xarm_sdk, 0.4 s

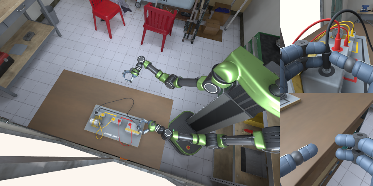R 428 -787 953, 89 -24 -39, -23 -97 8, 24, tips 0 -21 129, 12 20 131, -12 20 131. L 605 -347 989, 82 -57 0, -57 -82 -8, 5, tips 0 12 127, 12 -9 130, -12 -10 130. Base. Camera 760 -185 2095, -29 -31 -91, -79 61 4
right.set_servo_cartesian([428.1, -786.7, 953.4, 168.7, -66.4, -2.8])
right.set_gripper_position(159)
right.move_thumb(0.0, -20.8, 129.2)
right.move_index(11.5, 19.9, 130.8)
right.move_middle(-11.5, 20.0, 130.8)
left.set_servo_cartesian([604.7, -347.2, 988.9, -92.6, -85.7, -121.9])
left.set_gripper_position(34)
left.move_thumb(0.0, 12.2, 126.6)
left.move_index(11.5, -9.4, 129.6)
left.move_middle(-11.5, -10.4, 130.0)
base.move(0.0, 0.0, 0.0)

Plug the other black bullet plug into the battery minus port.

right.set_servo_cartesian([428.2, -786.8, 953.2, 168.5, -66.5, -2.7])
right.set_gripper_position(160)
right.move_thumb(0.0, -20.1, 129.8)
right.move_index(11.5, 20.0, 130.2)
right.move_middle(-11.5, 20.2, 130.2)
left.set_servo_cartesian([603.7, -346.7, 978.5, -93.3, -85.7, -121.3])
left.set_gripper_position(0)
left.move_thumb(0.0, 3.2, 120.8)
left.move_index(11.5, -1.1, 125.1)
left.move_middle(-11.5, -1.9, 125.3)
